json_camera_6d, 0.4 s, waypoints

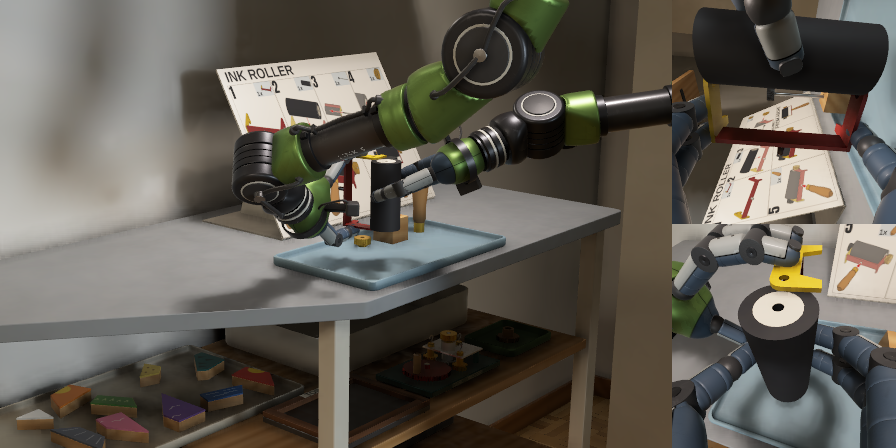R 75 -48 1621, -83 34 45, 38 -24 89, 37, tips 0 -28 144, 12 26 146, -12 27 146. L 24 -47 1646, 55 -20 81, -2 97 25, 102, tips 0 59 145, 12 -60 147, -12 -60 147. Base. Camera 473, 1 -97 -25
{"right": {"position": [0.075, -0.048, 1.621], "rotation": [-0.409, -0.910, -0.066, 0.383, -0.237, 0.893], "gripper": 0.037, "thumb": [0.000, -0.028, 0.144], "index": [0.012, 0.026, 0.146], "middle": [-0.012, 0.027, 0.146]}, "left": {"position": [0.024, -0.047, 1.646], "rotation": [0.836, 0.150, -0.527, -0.018, 0.969, 0.246], "gripper": 0.102, "thumb": [0.000, 0.059, 0.145], "index": [0.012, -0.060, 0.147], "middle": [-0.012, -0.060, 0.147]}, "base": [0.000, 0.000, 0.000]}

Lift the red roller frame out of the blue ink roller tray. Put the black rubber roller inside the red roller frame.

{"right": {"position": [0.065, -0.050, 1.627], "rotation": [-0.411, -0.909, -0.065, 0.384, -0.238, 0.892], "gripper": 0.022, "thumb": [0.000, -0.006, 0.138], "index": [0.012, 0.007, 0.140], "middle": [-0.012, 0.008, 0.141]}, "left": {"position": [0.024, -0.047, 1.645], "rotation": [0.836, 0.150, -0.527, -0.018, 0.969, 0.246], "gripper": 0.087, "thumb": [0.000, 0.033, 0.146], "index": [0.012, -0.038, 0.148], "middle": [-0.012, -0.038, 0.148]}, "base": [0.000, 0.000, 0.000]}
